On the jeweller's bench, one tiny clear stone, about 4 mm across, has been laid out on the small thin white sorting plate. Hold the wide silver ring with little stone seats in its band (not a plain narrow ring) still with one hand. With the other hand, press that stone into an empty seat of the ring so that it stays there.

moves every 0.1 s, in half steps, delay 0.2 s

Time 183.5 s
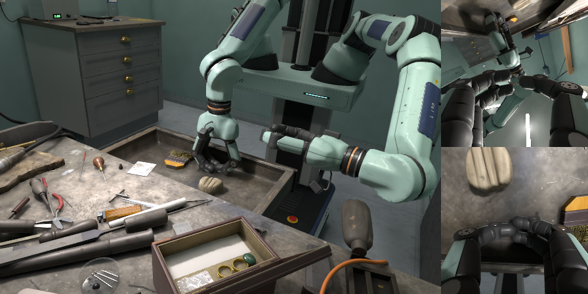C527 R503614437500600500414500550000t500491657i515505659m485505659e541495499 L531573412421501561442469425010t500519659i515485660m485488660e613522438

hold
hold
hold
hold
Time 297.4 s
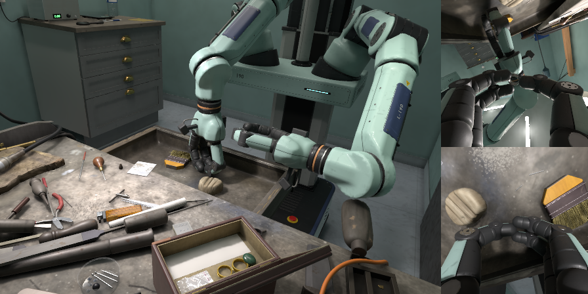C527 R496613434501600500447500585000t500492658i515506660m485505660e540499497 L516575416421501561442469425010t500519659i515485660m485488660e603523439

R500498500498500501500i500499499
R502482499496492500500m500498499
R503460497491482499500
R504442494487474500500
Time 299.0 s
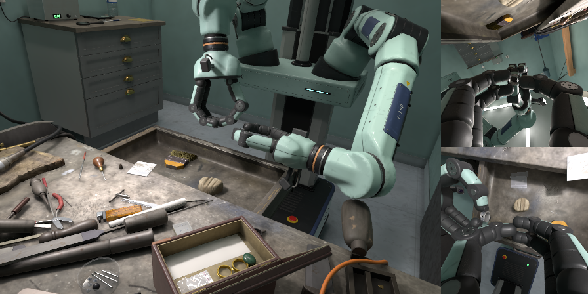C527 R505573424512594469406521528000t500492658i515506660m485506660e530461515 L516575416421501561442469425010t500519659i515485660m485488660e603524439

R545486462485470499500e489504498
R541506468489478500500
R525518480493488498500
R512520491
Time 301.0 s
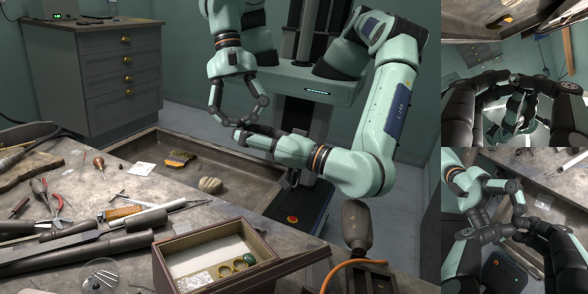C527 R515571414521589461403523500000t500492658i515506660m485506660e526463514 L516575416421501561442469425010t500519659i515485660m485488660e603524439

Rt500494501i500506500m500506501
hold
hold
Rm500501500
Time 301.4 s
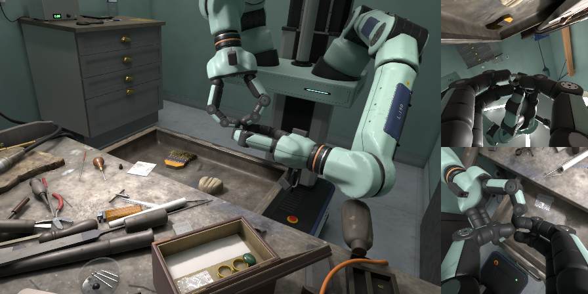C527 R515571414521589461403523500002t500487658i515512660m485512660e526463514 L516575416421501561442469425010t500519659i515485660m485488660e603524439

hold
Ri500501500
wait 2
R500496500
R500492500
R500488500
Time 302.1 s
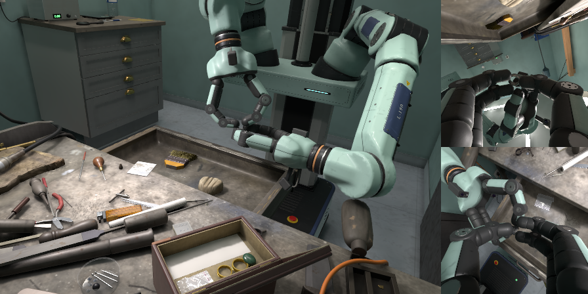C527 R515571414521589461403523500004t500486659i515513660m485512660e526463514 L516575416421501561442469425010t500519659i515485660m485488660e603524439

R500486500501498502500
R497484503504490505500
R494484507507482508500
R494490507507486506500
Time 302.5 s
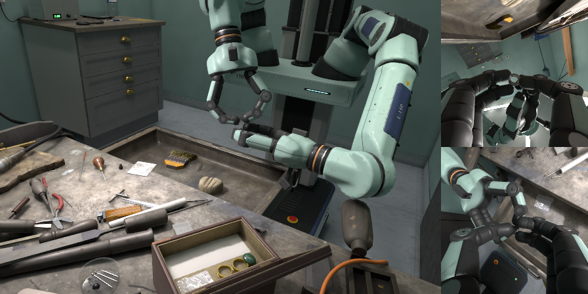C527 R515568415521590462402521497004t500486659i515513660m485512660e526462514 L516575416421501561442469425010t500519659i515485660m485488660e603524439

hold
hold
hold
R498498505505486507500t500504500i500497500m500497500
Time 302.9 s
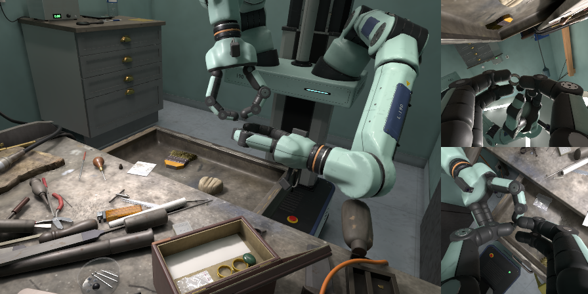C527 R514567416521592466402519491004t500486659i515513660m485512660e526463514 L516575416421501561442469425010t500519659i515485660m485488660e603524439

R493496511511474513500t500505500i500495500m500495500
R492496512514468516500t500505500m500495500
R492498512515468518500t500499500i500499500m500499500
R492500512515468518500t500501499i500499499m500499499
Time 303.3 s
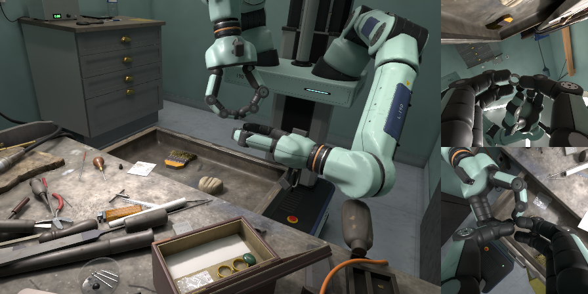C527 R513566418517596477404511474000t500491659i515509660m485508660e527465512 L516575416421501561442469425010t500519659i515485660m485488660e603524439

R493502511514468516500t500503498i500498499m500498499
R495506510514468516500
R497506510514468516500t500502499
R497506510514468516500
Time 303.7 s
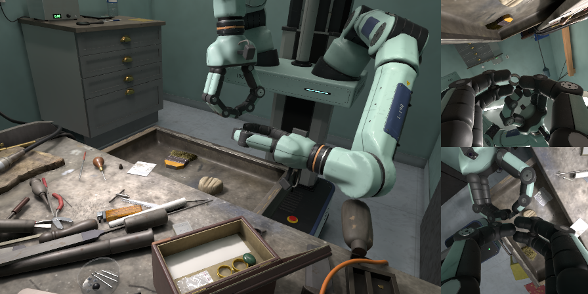C527 R511567420509599490412504453000t500492657i515507659m485507659e528469509 L516575416421501561442469425010t500519659i515485660m485488660e603523439

R497506510514470516500t500501500
R498510507511476511500
R500510504507486506500i500499500
R499506503503494503500
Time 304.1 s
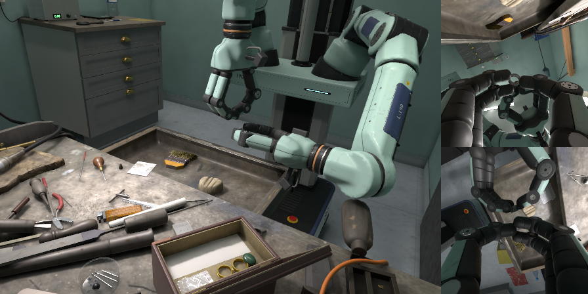C527 R511568422502600499422500438000t500492657i515507659m485507659e531474506 L516575416421501561442469425010t500519659i515485660m485488660e603523439

Rt500500501i500499500
Rt500500501
Rt500501500
Rt500502498i500499499m500498499
hold
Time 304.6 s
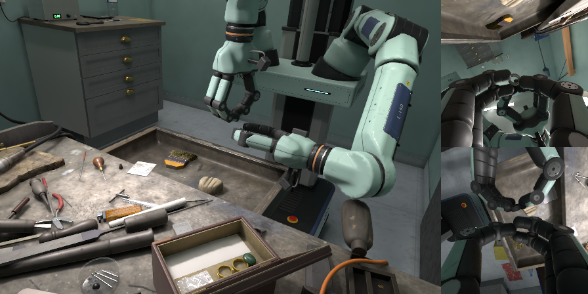C527 R511569423500600500423500436000t500493658i515507660m485507660e531475506 L516575416421501561442469425010t500519659i515485660m485488660e603524439

Rt500501500i500499500m500499500
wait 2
R492504507
R484510514
R481522518
R485534512
R492544507
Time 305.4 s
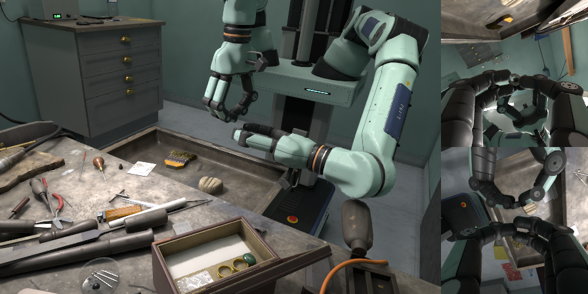C527 R509570424500600500423500436000t500493658i515507660m485507660e530474506 L516575416421501561442469425010t500519659i515485660m485488660e603524439

R495546504
R497546503
R496544501e507520489
R496544501
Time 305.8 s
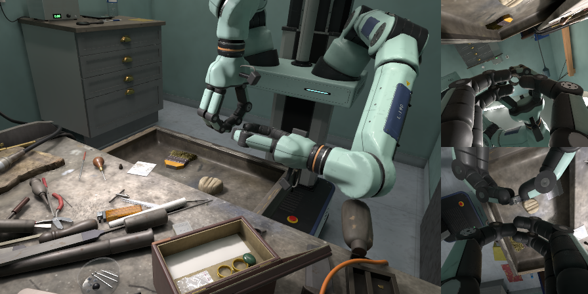C527 R507581426500600500423501436000t500493658i515507660m485507660e529477505 L516575416421501561442469425010t500519659i515485660m485488660e603524439

R498542501
R499536503
R499526503
hold
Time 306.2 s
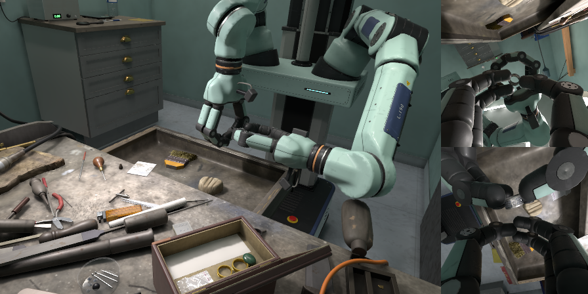C527 R506590426500600501423501436000t500493658i515507660m485507660e530482502 L516575416421501561442469425010t500519659i515485660m485488660e603524439

hold
R500500500
hold
hold
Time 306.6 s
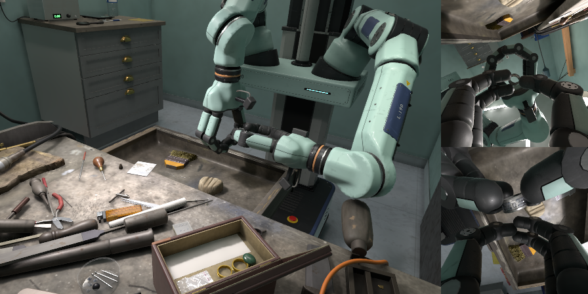C527 R506591426500600500423500436000t500493658i515507660m485507660e529482502 L516575416421501561442469425010t500519659i515485660m485488660e603524439

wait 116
R504506505
R506512511
R509518514
R512520515
R511518511
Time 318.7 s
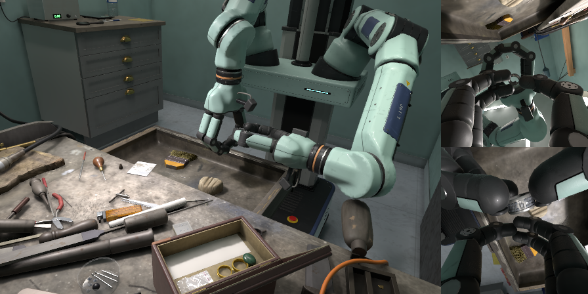C527 R508594428500600500423500436000t500493658i515507660m485507660e530482502 L516575416421501561442469425010t500519659i515485660m485488660e603524439

R507512508
hold
hold
R501500502
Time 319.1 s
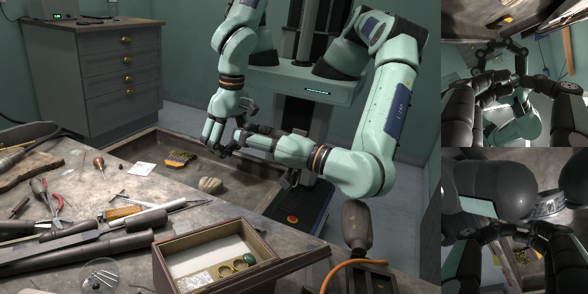C527 R509597430500600500423500436000t500493658i515507660m485507660e531481502 L516575416421501561442469425010t500519659i515485660m485488660e603524439

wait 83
R499484498
R497466497
R496450495
R493444494
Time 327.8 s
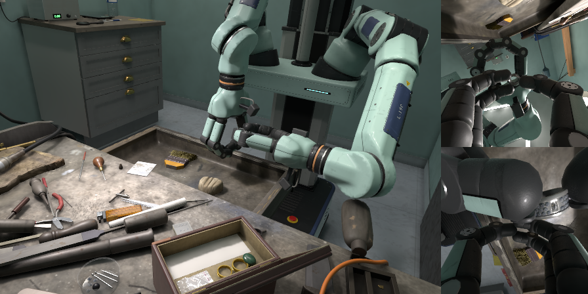C527 R509593429500600500423500436000t500493658i515507660m485507660e531480503 L516575416421501561442469425010t500519659i515485660m485488660e603524439

R496442491
R498442490
R502444489
R503444484
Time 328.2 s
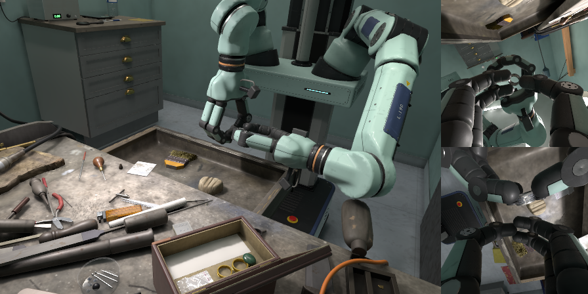C527 R508583428500600500423500436000t500493658i515507660m485507660e531475506 L516575416421501561442469425010t500519659i515485660m485488660e603524439

R509450478
R515460473
R520476473
R518490478
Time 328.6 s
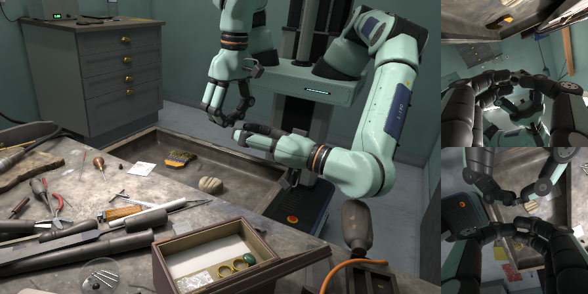C527 R509571424500600500423500436000t500493658i515507660m485507660e531475506 L516575416421501561442469425010t500519659i515485660m485488660e603524439

R512502487
R506508493
R503510497
R502508499500500500500
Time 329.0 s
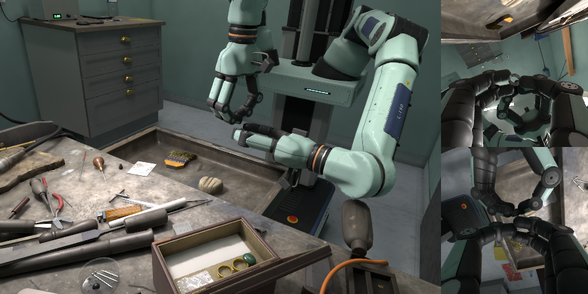C527 R513570420500600500423500436000t500493658i515507660m485507660e531479504 L516575416421501561442469425010t500519659i515485660m485488660e603523439

R500506500
R500504500
hold
hold
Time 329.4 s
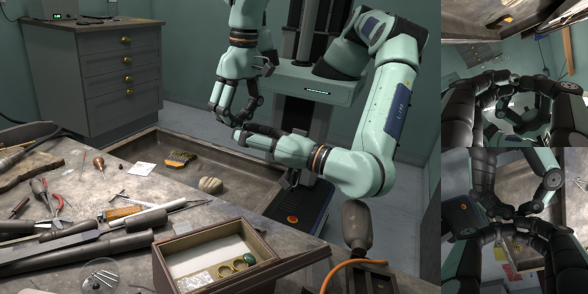C527 R513571420500600500423500436000t500493658i515507660m485507660e531479503 L516575416421501561442469425010t500519659i515485660m485488660e603524439

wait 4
Lt500496498i500505498m500502499
hold
hold
hold
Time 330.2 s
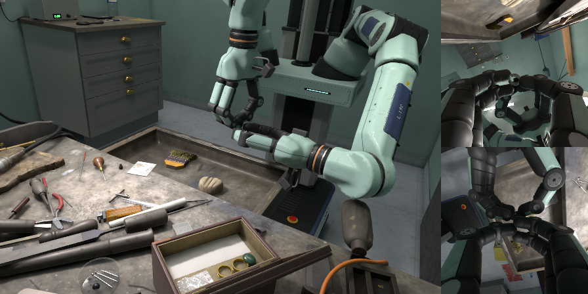C527 R513572420500600500423500436000t500493658i515507660m485507660e531479503 L516575416421501561442469425010t500519659i515485660m485488660e603524439

hold
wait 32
Lt500497499i500505496
hold
hold
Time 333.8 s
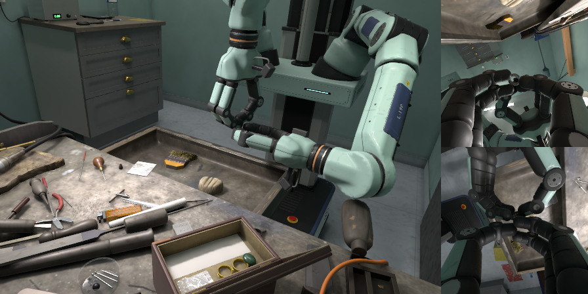C527 R513572420500600500423500436000t500493658i515507660m485507660e531479503 L516575416421501561442469425010t500519659i515485660m485488660e603524439

hold
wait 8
R502500499
hold
hold
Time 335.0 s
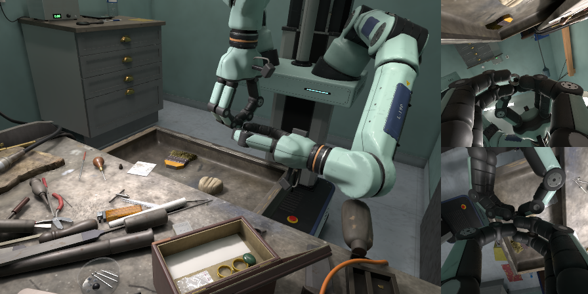C527 R513572420500600500423500436000t500493658i515507660m485507660e531479503 L516575416421501561442469425010t500519659i515485660m485488660e603524439

hold
hold
hold
R500502500
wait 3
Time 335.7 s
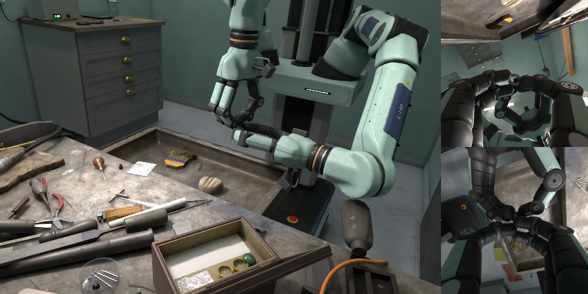C527 R513572420500600500423500436000t500493658i515507660m485507660e531480503 L516575416421501561442469425010t500519659i515485660m485488660e603524439

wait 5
R501502502
hold
R500500500
hold
hold
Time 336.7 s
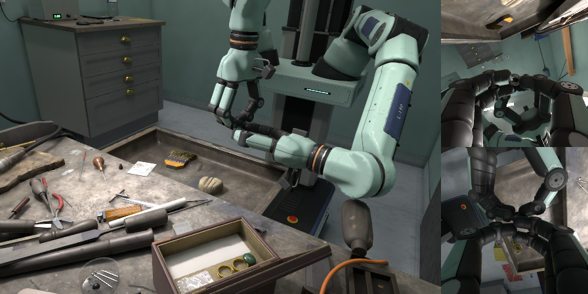C527 R513572420500600500423500436000t500493658i515507660m485507660e532480503 L516575416421501561442469425010t500519659i515485660m485488660e603524439

hold
hold
hold
hold
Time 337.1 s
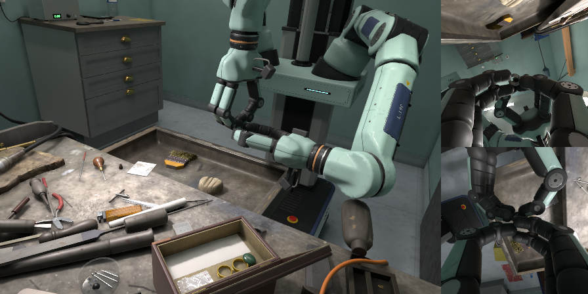C527 R513572420500600500423500436000t500493658i515507660m485507660e532480503 L516575416421501561442469425010t500519659i515485660m485488660e603524439

hold
hold
hold
hold
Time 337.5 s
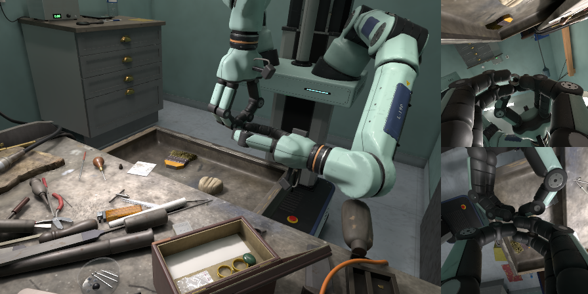C527 R513572420500600500423500436000t500493658i515507660m485507660e532480503 L516575416421501561442469425010t500519659i515485660m485488660e603524439

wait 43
R500502500 Li500505498
hold
hold
hold
hold
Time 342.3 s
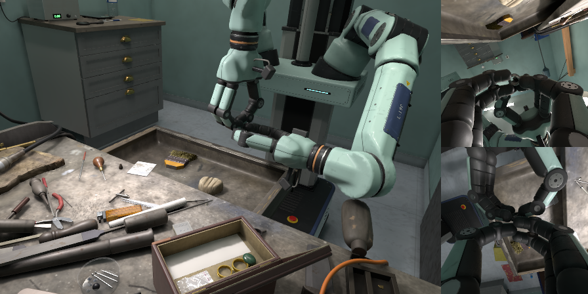C527 R513572420500600500423500436000t500493658i515507660m485507660e532480503 L516575416421501561442469425010t500519659i515485660m485488660e603524439

hold
hold
hold
hold
R500502500
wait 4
R501502502
hold
hold
Lt500495498m500503498
Li500506496
Lm500504498
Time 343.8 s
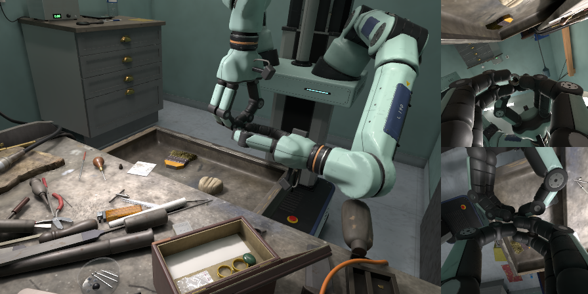C527 R513573420500600500423500436000t500493658i515507659m485507660e532480503 L516575416421501561442469425010t500519659i515485660m485488660e603524439

hold
hold
hold
hold
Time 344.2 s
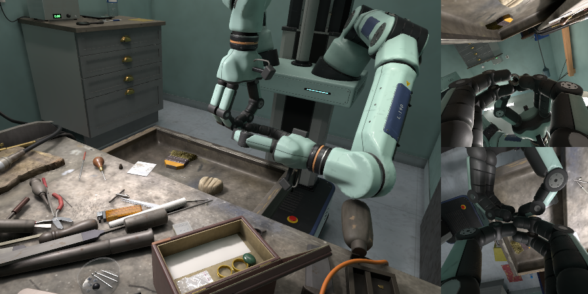C527 R513573420500600500423500436000t500493658i515507659m485507660e532480503 L516575416421501561442469425010t500519659i515485660m485488660e603524439

hold
hold
hold
hold
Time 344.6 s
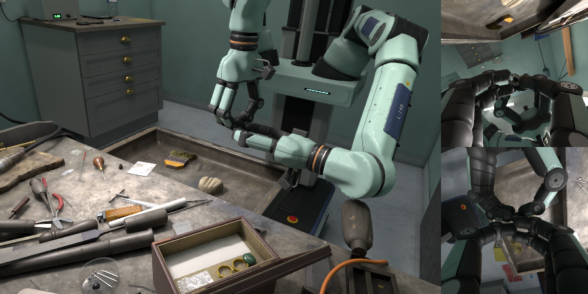C527 R513573420500600500423500436000t500493658i515507659m485507660e532480503 L516575416421501561442469425010t500519659i515485660m485488660e603524439

hold
hold
hold
hold
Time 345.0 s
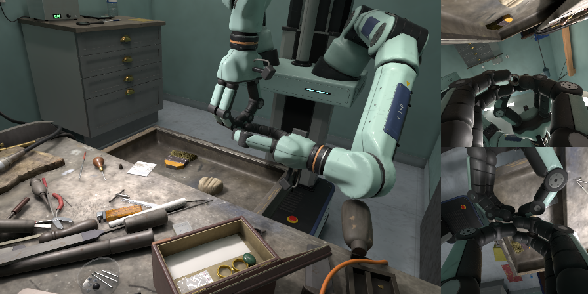C527 R513573420500600500423500436000t500493658i515507659m485507660e532480503 L516575416421501561442469425010t500519659i515485660m485488660e603524439

hold
hold
hold
hold
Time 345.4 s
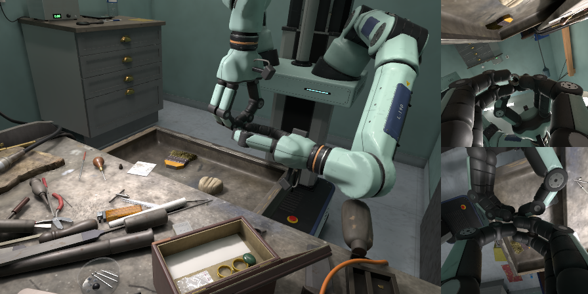C527 R513573420500600500423500436000t500493658i515507659m485507660e532480503 L516575416421501561442469425010t500519659i515485660m485488660e603524439

hold
hold
hold
hold
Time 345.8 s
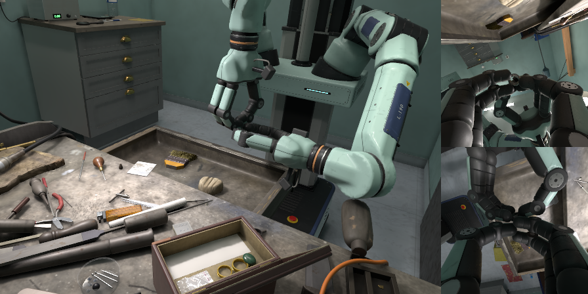C527 R513573420500600500423500436000t500493658i515507659m485507660e532480503 L516575416421501561442469425010t500519659i515485660m485488660e603524439

hold
hold
hold
hold
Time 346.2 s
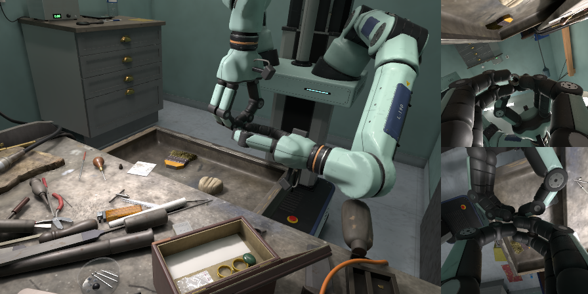C527 R513573420500600500423500436000t500493658i515507659m485507660e532480503 L516575416421501561442469425010t500519659i515485660m485488660e603524439

hold
hold
hold
hold
